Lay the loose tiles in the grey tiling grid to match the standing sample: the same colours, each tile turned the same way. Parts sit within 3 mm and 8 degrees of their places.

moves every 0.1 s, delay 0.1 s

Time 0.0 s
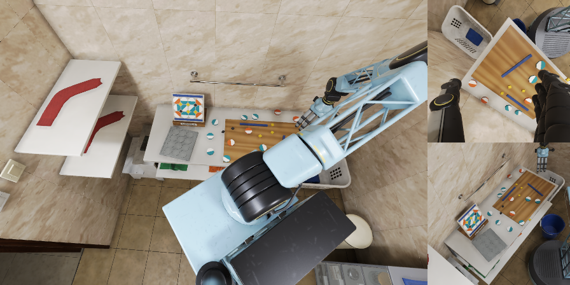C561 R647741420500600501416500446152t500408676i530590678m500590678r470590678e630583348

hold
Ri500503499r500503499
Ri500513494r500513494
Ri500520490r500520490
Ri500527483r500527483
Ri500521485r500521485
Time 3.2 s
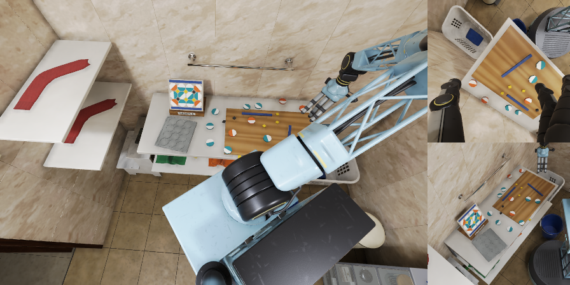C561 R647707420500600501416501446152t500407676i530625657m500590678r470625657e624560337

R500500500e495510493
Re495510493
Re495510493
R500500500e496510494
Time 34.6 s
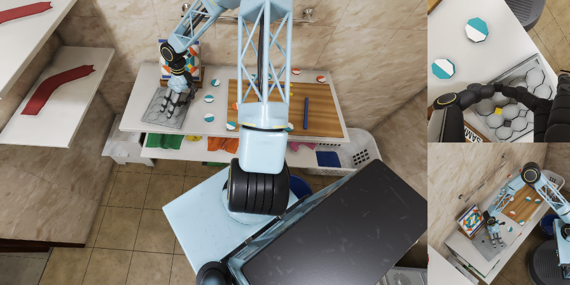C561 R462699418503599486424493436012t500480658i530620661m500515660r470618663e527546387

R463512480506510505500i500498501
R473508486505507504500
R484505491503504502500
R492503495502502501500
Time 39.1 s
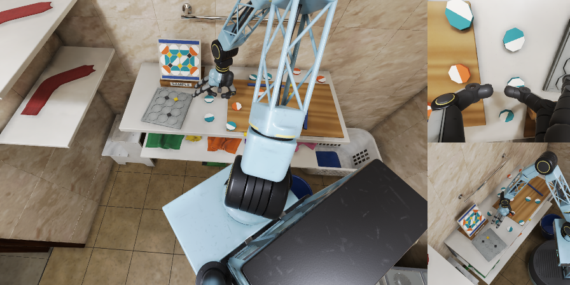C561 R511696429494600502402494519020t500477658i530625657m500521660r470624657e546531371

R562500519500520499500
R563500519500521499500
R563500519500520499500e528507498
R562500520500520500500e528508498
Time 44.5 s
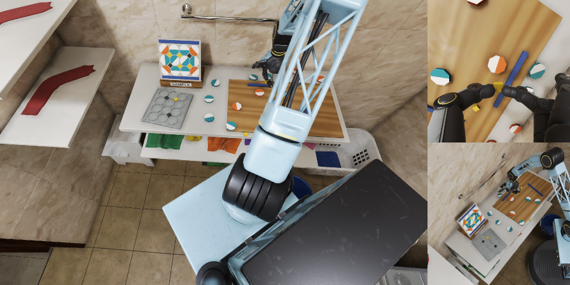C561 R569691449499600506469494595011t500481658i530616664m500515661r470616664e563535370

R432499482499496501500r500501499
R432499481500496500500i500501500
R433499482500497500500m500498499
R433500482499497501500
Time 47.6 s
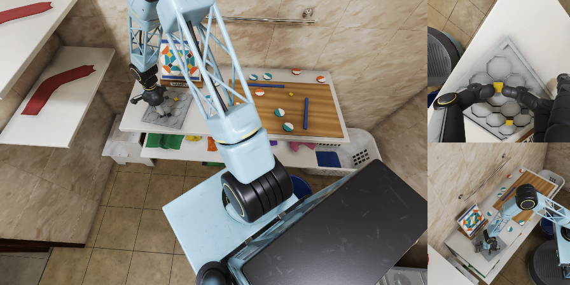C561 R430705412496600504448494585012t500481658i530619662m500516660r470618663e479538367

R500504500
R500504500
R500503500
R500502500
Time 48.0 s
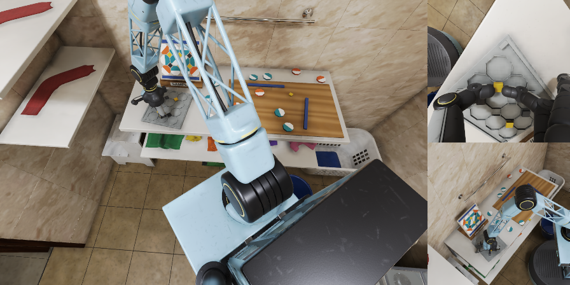C561 R430707412496600504448495585012t500481658i530619662m500516660r470618663e478539368

R500501500
R500501500
hold
hold
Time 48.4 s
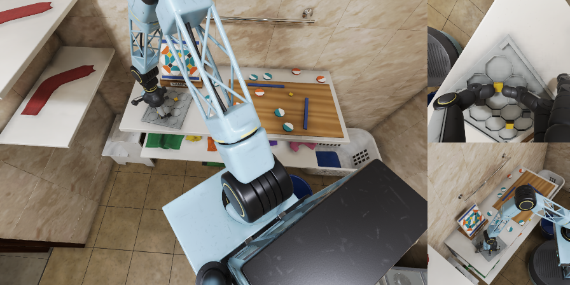C561 R430707412496600504448494585012t500481658i530619662m500516660r470618663e478540368

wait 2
R500501500t500501500m500499500
Rt500501500m500499500
R500499500t500499500m500501500
R500496500
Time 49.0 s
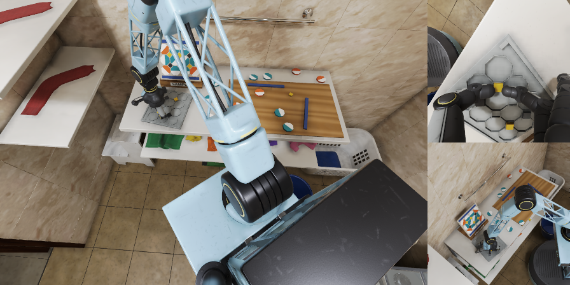C561 R430708412496600504448494585012t500481658i530619662m500516660r470618663e478540368

R500493500t500498500m500502500
R501490500i500502498m500502500r500503498
R505486499500503500500t500497500i500504497m500504500r500505496
R511483497500506499500i500505496r500505496
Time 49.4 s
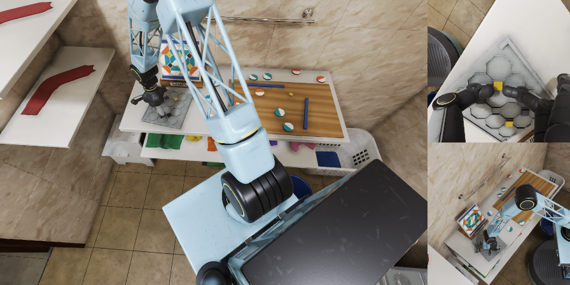C561 R430705412496600504448494585015t500479658i530619662m500517660r470619662e479538367

R521482493500512499500r500503497
R531483490501518499500i500501499
R544487487501525498500i500501499r500502498
R554493484500530497500i500502498r500505496
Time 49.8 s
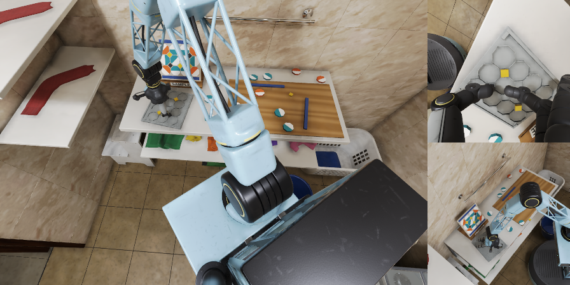C561 R438698410497600505463494593020t500477658i530623659m500520660r470621660e482531360

R559498483500533497500
R560499483500534497500r500502498
R560499483499534497500i500503497
R560500483499534497500
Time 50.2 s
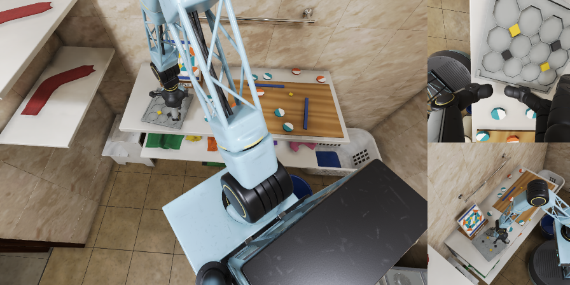C561 R461696403503600506507494600020t500477658i530622659m500520660r470625657e485524352

R560500484499534497500
R559500483499534497500
R559500484498533497500e516495501
R560500484498533497500e519496504
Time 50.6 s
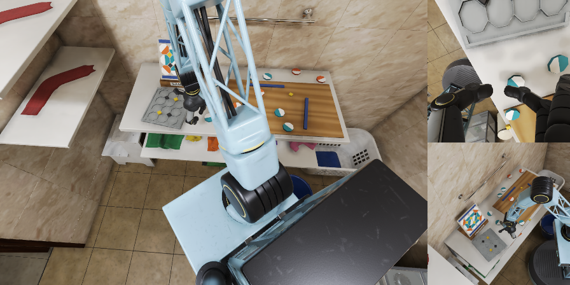C561 R486696396507600502553495584020t500477658i530622659m500520660r470625657e490521350

R561502484498534497500e520498507
R560504483498534498500e520501511
R559509484497533498500e523505518
R559514484497533499500e527509524
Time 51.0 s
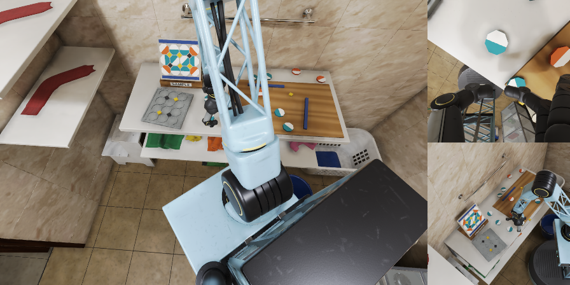C561 R511697389509599495587495550020t500477658i530622659m500520660r470625657e499519353

R555516485497530499500e530511526
R549514487498527499500
R537511490499521499500
R527509492499515499500
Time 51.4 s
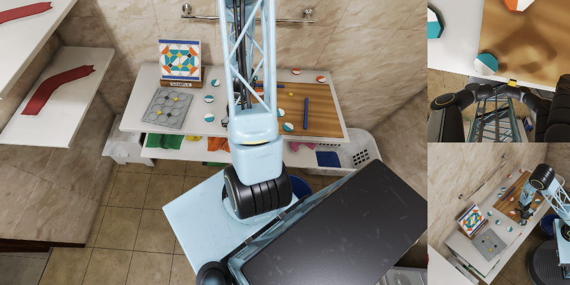C561 R533703382506599488600495508020t500477658i530622659m500520660r470625657e512523362

R516505495499508499500
R508503498500504500500
hold
hold
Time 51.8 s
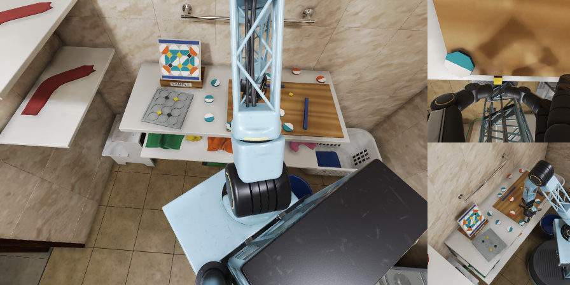C561 R542705380504599486600495493020t500477658i530622659m500520660r470625657e518525366

R500500500
hold
hold
R500506501
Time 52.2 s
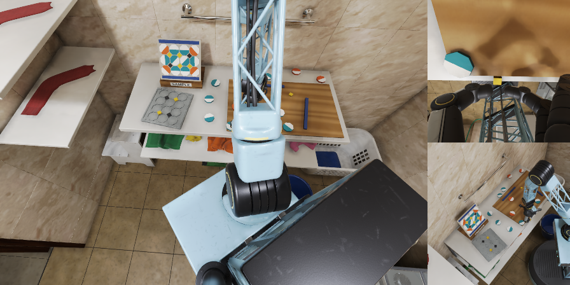C561 R542706380504599486600495493020t500477658i530622659m500520660r470625657e519526366

R499512501
R499514501
R499511500t500502500i500502498m500498500
R499506500t500505500m500495500
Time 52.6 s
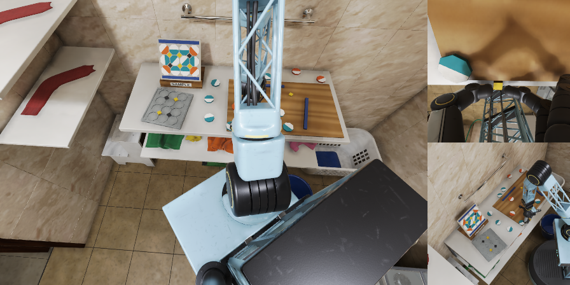C561 R541710380504599486600495493020t500477658i530622659m500520660r470625657e519529370

R500503499t500505500m500495500
Rt500504500i500503497m500495500
Rt500504500m500495500
Rt500500499m500497498r500499501
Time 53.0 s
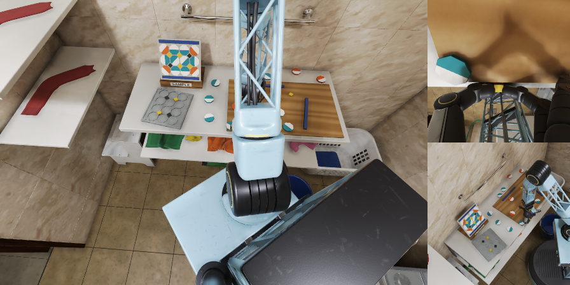C561 R541711380504599486600495493012t500481658i530621660m500516661r470625657e520530372

R500501500t500501498i500499501m500496497r500494505
Ri500497503r500493506
Rt500503498i500495504m500495498r500492506
R500500500t500503499m500496499r500492506
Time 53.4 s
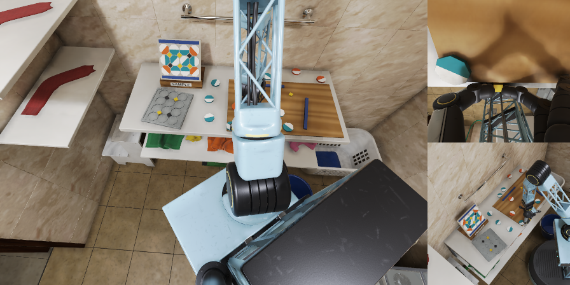C561 R541711380504599486600495493012t500480658i530621661m500515660r470619662e520530371

R500499500499500500500i500494505r500492506
Rr500492505
R499498500
Rr500496502
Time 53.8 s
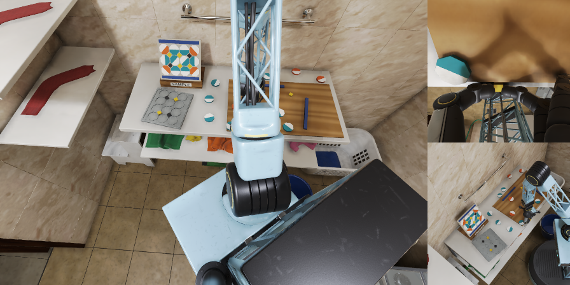C561 R542711380505599486600494493012t500481658i530618663m500515660r470609669e519530371

Ri500496503r500497502
hold
hold
R500499500t500502499i500498501r500501500
R499497500m500497498r500503498
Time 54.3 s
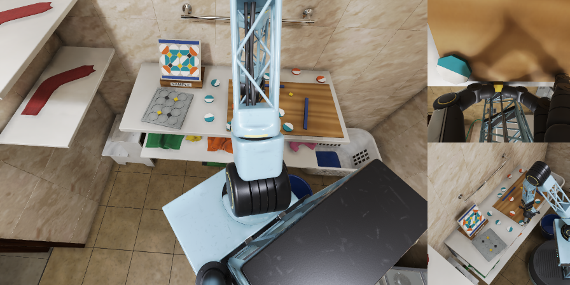C561 R541710380505599486600494493011t500481658i530616664m500515660r470605671e518530371

R496493502500499500500t500501499r500504497
R490489504500498500500i500497502r500505497
R480485509500496500500i500499501m500497499r500505497
R470483513500494500500i500500499m500498499r500505497
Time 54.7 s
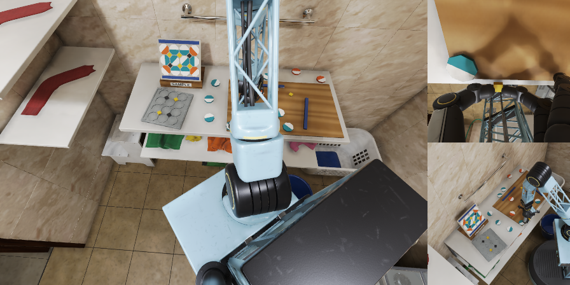C561 R539707381505599486600494494012t500480658i530613666m500515660r470611668e516528368

R457481518500492500500i500502498r500503497e475488479
R447479522500490500500i500503498r500503497
R444481525500489500500r500503498
R442486525500489501500i500502499
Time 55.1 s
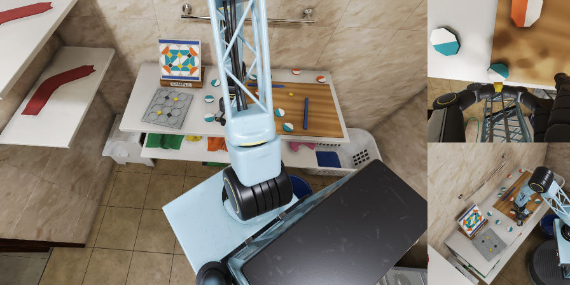C561 R520699389507599487600494507012t500480658i530616664m500515660r470615665e504523360

R442493525500489501500
R443498524500490501500
R442500524500490500500r500500499
R443501524500489500500
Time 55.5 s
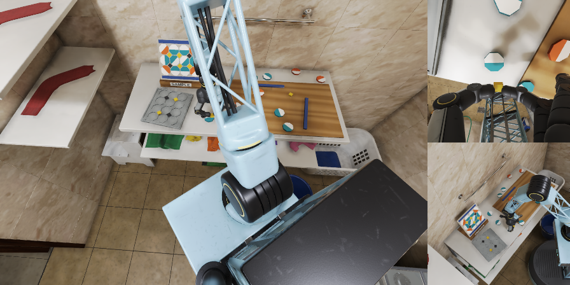C561 R496696400508599488598494522012t500480658i530617663m500515660r470617664e491524356

R444502525501489501500r500501499
R443504525501489501500i500501499
R443509525500489501500
R443514524500490501500e475524512
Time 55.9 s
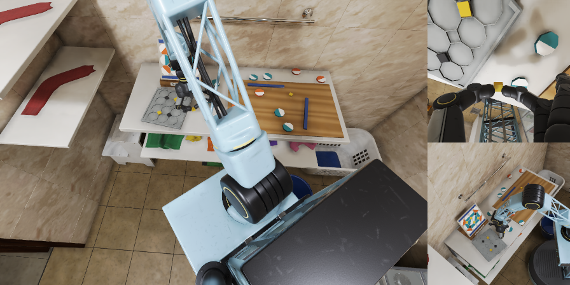C561 R473697410510599489593494537012t500480658i530617663m500515660r470618663e479530356

R448516522501491501500e478524513
R455514519501492501500e480522510
R465511515501493501500
R475509511501495501500
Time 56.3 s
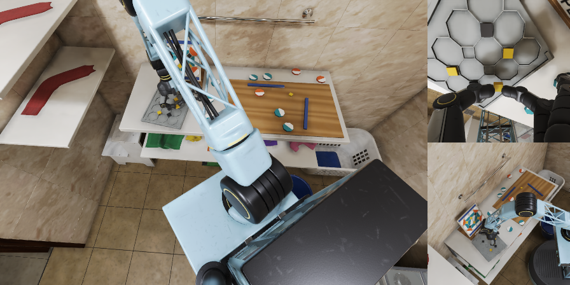C561 R452703419511599490587495548012t500480658i530618663m500515660r470617663e468540361

R486506507501497501500
R492503503
hold
hold
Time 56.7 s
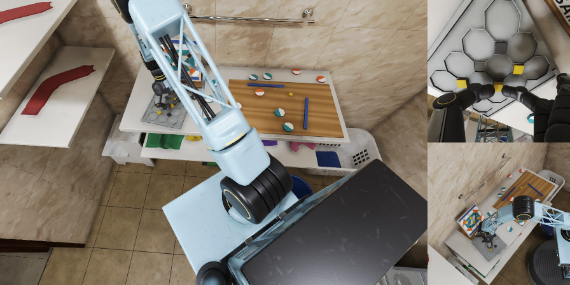C561 R447705421511599492585495552012t500480658i530618663m500515660r470617663e465544363

hold
hold
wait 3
R500501501500501500500
R500503501
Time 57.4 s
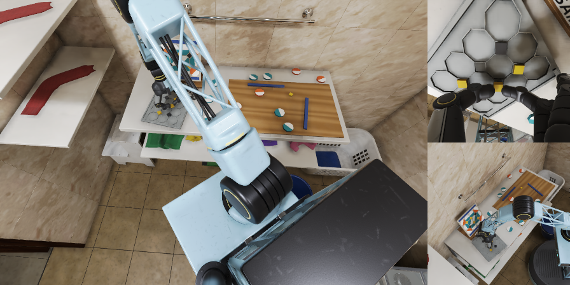C561 R447705421511599492586495552012t500480658i530618663m500515660r470617663e465544362

R501504501500501500500
R501503501500501500500
R500502500
R500502500
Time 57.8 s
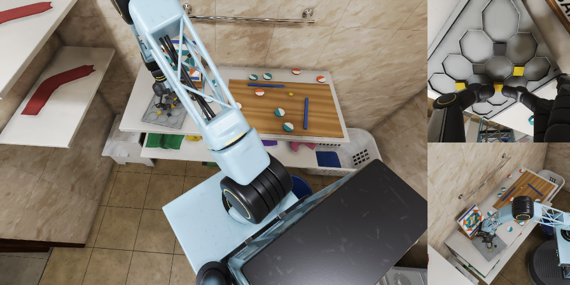C561 R447707422511599492586495550012t500480658i530618663m500515660r470617663e464545363

R500502500
hold
R500501500
hold
hold
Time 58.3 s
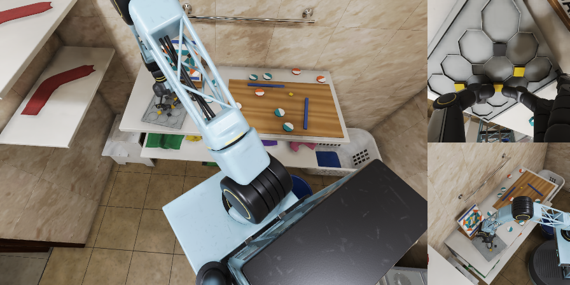C561 R447707422511599492586495550012t500480658i530618663m500515660r470617663e464545364

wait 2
Rt500501500m500499500
R500501500t500500499m500499500
R500499500t500499500m500501500
R500497500
R500493500t500498500i500501499m500503500r500501499
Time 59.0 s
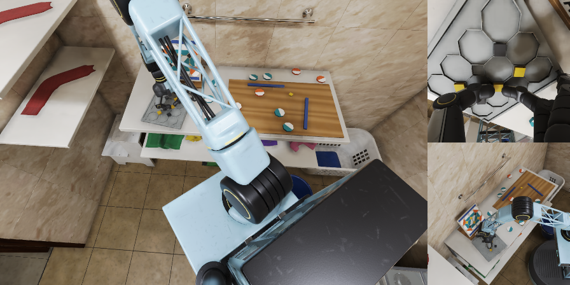C561 R447708422511599492586495550012t500480657i530618663m500515660r470617663e464546364

R501490500t500499500i500504497r500504497
R505486501t500497500i500505496m500504500r500505496
R512483502500499500500i500504496r500505496
R523481503500498500500i500503498r500504497
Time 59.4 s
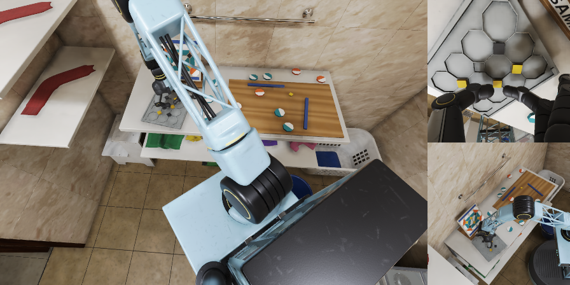C561 R448704422511599492586495550016t500479658i530622660m500518660r470621660e465543362

R535482504500498500500
R549487507501497501500
R559492508501497501500
R565496509501496501500
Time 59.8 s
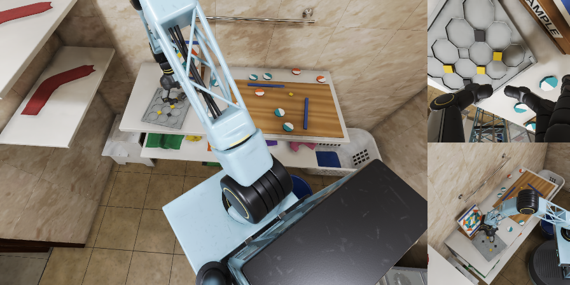C561 R461697424510599493585495553020t500477657i530624657m500520660r470625657e474536361

R566499509501496500500
R565500509501496500500
R565500509501496500500
R566500509501496501500
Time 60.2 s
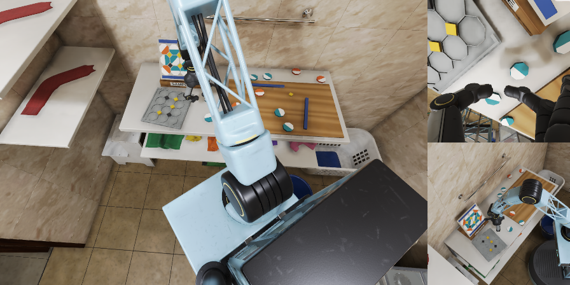C561 R488696427510599495581495558020t500477657i530624657m500520660r470625657e488532365

R566499509501496501500e542495511
R565499509501497501500e543496510
R564500508502497500500e542498508
R565500508502496500500e541500507
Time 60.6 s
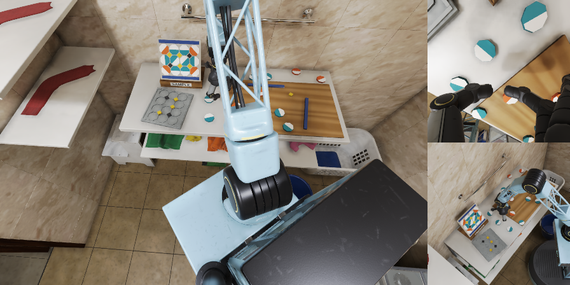C561 R514696431508600497578495562020t500477657i530624657m500520660r470625657e505530369

R565500509501496501500
R565499509501496501500
R565500509501496501500
R565500508502496501500
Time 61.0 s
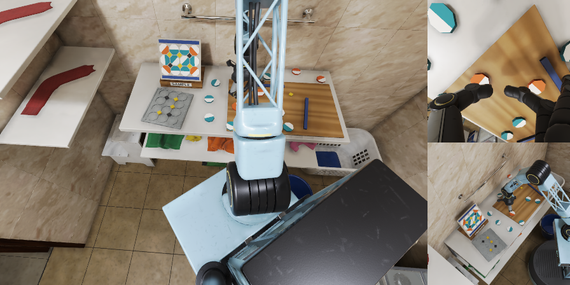C561 R541696435507600499574495567020t500477657i530624657m500520660r470625657e523530372

R565500509502496501500
R565500509501496500500
R565500509501497500500
R565504509501497501500
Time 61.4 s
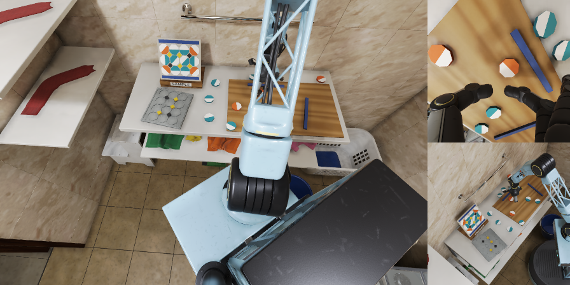C561 R568696438506600501570495571020t500477657i530624657m500520660r470625657e541533374

R565507509502496501500
R560511508502496501500
R551512507501497501500e541517502
R539511505501498500500
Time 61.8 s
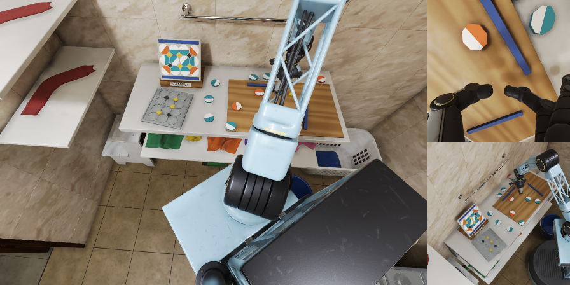C561 R594698442504600503566495575020t500477657i530624657m500520660r470625657e559539375

R529508504
R517505502501499500500
R508502501
R503502500
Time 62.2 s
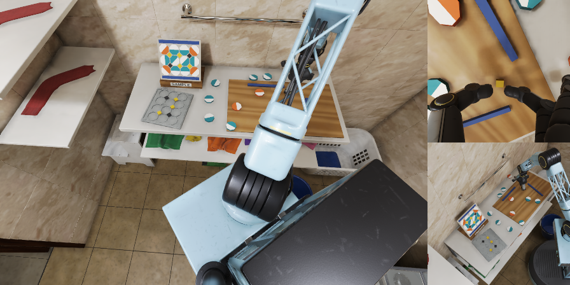C561 R608702444504600504565495576020t500477657i530624657m500520660r470625657e570544376

hold
hold
hold
hold
